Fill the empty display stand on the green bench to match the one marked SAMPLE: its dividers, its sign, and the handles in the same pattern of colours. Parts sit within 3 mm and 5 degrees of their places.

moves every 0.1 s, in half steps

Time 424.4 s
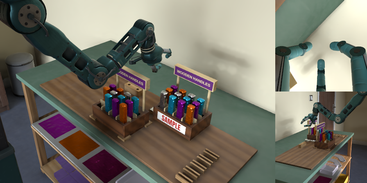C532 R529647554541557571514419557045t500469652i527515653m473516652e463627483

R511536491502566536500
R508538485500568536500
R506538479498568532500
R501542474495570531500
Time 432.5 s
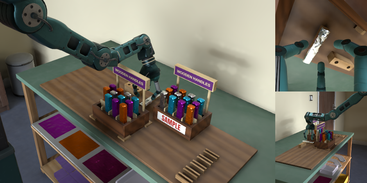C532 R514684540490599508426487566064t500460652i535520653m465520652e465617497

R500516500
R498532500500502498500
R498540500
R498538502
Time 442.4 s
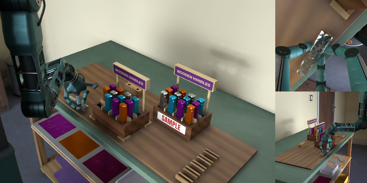C532 R436695528500600504438503422026t500468653i514508649m487507652e424634445

R500510498i501492499m507488494
R500508500500502500500i501492499m507488494
Ri501492499m507488494
Ri501492499m507488494
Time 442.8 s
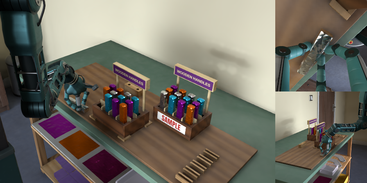C532 R436696527500600505437504422025t500468653i514508649m487507651e424634445

Ri502492499m507488494
Ri502492499m507488494
Rt500512496i500496500m505493497
Rt500503499i500499500m501498499
Rt500499500i501500500m499500500
Rt500499500i502501500m499501500
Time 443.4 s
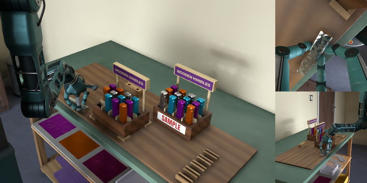C532 R436696527500600505437504422027t500466653i514508649m487508652e424634445

Rt500499500m498501500
Rt500499499i503502500m497502500
Rt500494500i509505502m490506501
Rt500490500i514508503m480511501
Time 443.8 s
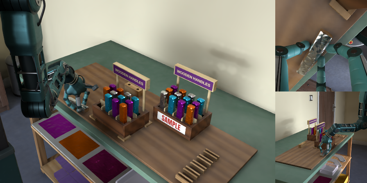C532 R436697527500600505437504422040t500461653i520512650m480511652e424634445

Rt500494500i513508503m484509501
Rt500499500i509505502
Rt500503500i506504501
R502502500t500505500i506503501
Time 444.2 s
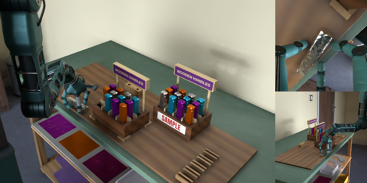C532 R436697527500600505437504422059t500458653i530517652m467519653e424634445

Ri506503502
Rt500503500i506504502
hold
R502496498t500504500i499500501m504498500
R502476498t500506500i497498501m505497500
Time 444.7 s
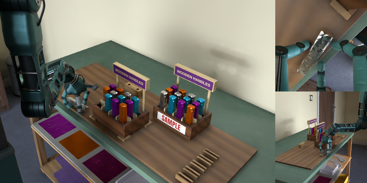C532 R436696527500600504437503422057t500463653i532518653m468519653e424634445

R498458502498496498500t500506500
R491454511487490491500t500503499i496498499m504498499
R484464522474482483500t500501500i499499500m501499500
R472482539461472474500m501499500
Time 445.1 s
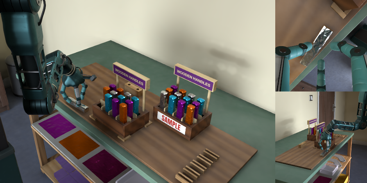C532 R434688529507600495443500418046t500468652i527516652m473516652e424634452

R461496549454466469500
R455496549452466467500
R455494543454468467500
R460492537460470470500
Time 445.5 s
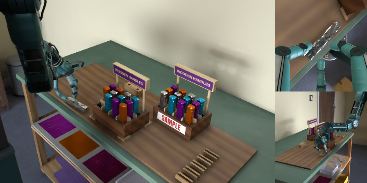C532 R426686539535588467463480409046t500468653i527516653m473516652e416628478

R467492528467474476500
R474492519474480481500
R479494514480484486500
R491496507
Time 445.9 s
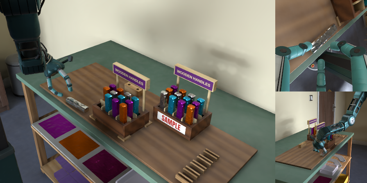C532 R421684543553573457472467410046t500468653i527516653m473516652e407619492

R498498502498498500500
hold
hold
R504516496
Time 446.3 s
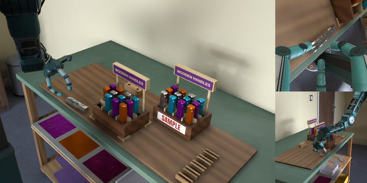C532 R421684543554572456474465410046t500468653i527516653m473516652e407619493

R505532493
R507538493500502500500
R509536493
R507530493
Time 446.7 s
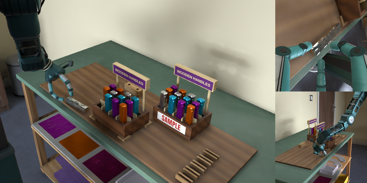C532 R422691542554572456473465410046t500468653i527516653m473516652e407618494

R506522495
R502512500
R502504500
hold
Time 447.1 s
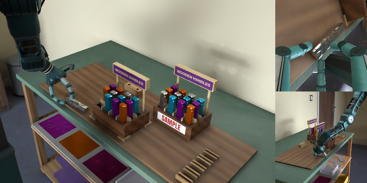C532 R423694541554572456473465410046t500469653i527516653m473516652e407618495

hold
R500502500t500505500i495497500m504498500
hold
R500504500t500505500i495497500m504497500
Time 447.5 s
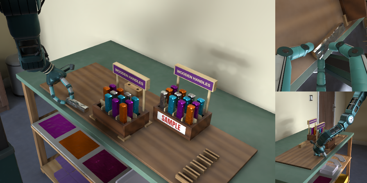C532 R423694541554572456473465410039t500473653i524514653m476514653e407617495

Rt500505500i495497500m504497500
Rt500505500i495497500m504497500
R500502498t500501500i495497500m501500500
Ri495497500
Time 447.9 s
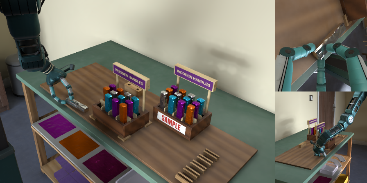C532 R423695542554572456473465410031t500476653i519511653m478513653e407617496

Ri495497499
Ri495497500
Ri495497500
Rt500503499i496498498m504497498
Rt500507497i493496495m509495496
Rm508495497
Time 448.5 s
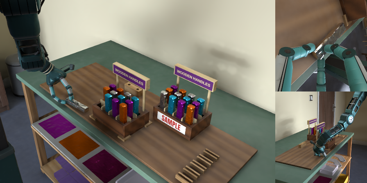C532 R423695541554572456473465410026t500476652i514508652m479512652e407617496

Ri492496496
Rt500507497i492495496m509495496
Rt500508497i491495496m510494496
Rt500509497i490494495m511494495
Ri489494495m512493495
Rt500510496i488493494m513493494
Rt500511495m514492493
Rt500512495i487492493m515491493
Rt500513495i486492493m516491492
Rt500514494i485491492m517490491
R500500500i485491491m518489490
R500494500t500515493i484491491m519489490
R500488500t500516492i484491490m521488489
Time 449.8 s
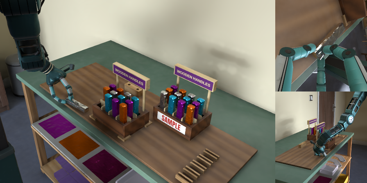C532 R423694541554571456473465410023t500477652i511507651m479512652e407617495

R500482500t500516493i486492492m520489490
R500476502t500518492i485491491m522487488
R500470502t500512494i492496496m516491492
R500464500i494497497
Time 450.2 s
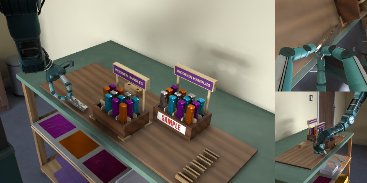C532 R423689541554572456473465410020t500477652i508505649m480512652e408620492

R500462500t500513495i496498499m516490492
R502462500m516490492
R502464500i497498499m516489492
R500470498t500513494m515489491
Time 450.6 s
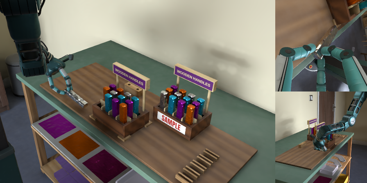C532 R423681542554572456474465410020t500477652i508504650m480512652e409621489

R500484498m515489492
Ri498499499m515488492
Rm515488492
Rm515488491
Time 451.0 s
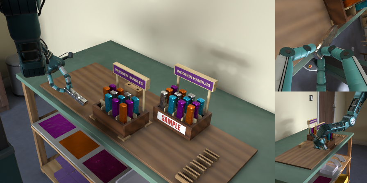C532 R423679541554572456473465410020t500477652i508504650m480512652e409622489

R502498500502502500500m515487491
R509488491510512497500m515487491
R518478478521522494500t499514494i499499499m515487491
R526470467533534492500t499514494m515486491
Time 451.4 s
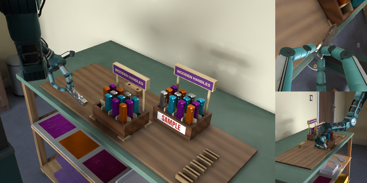C532 R425676539552574458465473410020t500477652i508504650m480512652e410624486

R534462458541542491500t499515493i498499499m516485490
R541456451547548493500t499516492i496497498m517484489
R546454447552554494500t499518491i494496497m519483487
R550452444556556494500t499519491m520482486
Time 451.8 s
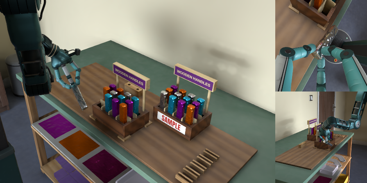C532 R434666528541587472431510429020t500478652i508504650m480512652e416630472

R552452444556554496500t499518491m520482486
R552456446558552498500t499518491m519482487
R553458448560550499500t499518491m519482487
R556452445554556496500t499518491i495497497m519482487
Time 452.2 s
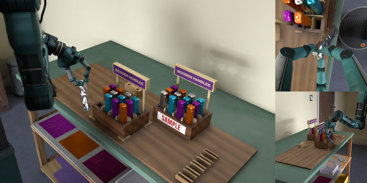C532 R445657517535593498410533471019t500478652i508504650m480512652e422634455

R560444445548560495500t499518491m519482487
R558446461552550498500t499518491i496497498m519481487
R556450480563538501500t499518491m519481486
R549456488563528503500t499518491m519481486
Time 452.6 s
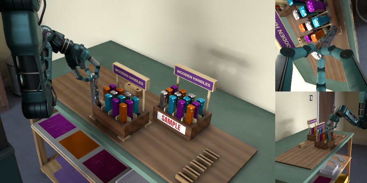C532 R458645510538589526408534519019t500478652i508504650m480512652e424634444

R537468490555522502500t499518491m519481486
R519502494534512500500t499518491m519481486
R506534499t499516492i498499499m516483489
R500532502t499513494i500499500m513485491
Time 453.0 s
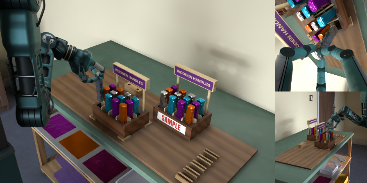C532 R462647510540582541410528532020t500478652i508504650m480512652e424633433

Rt499513494m513485491
R500502500500500500500t499515493m515484490
Rt499515493m515484490
Rt499515493m515484490
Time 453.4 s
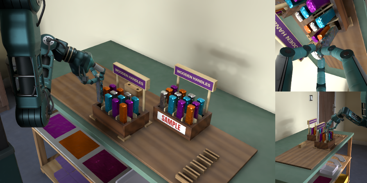C532 R462647510540582541410528532020t500478652i508505650m480512652e424632432

Rt499515493m515484490
R500502500t499515493m515484490
R500504500t499515493m515484490
R500504498502500500500t499515493m515484490
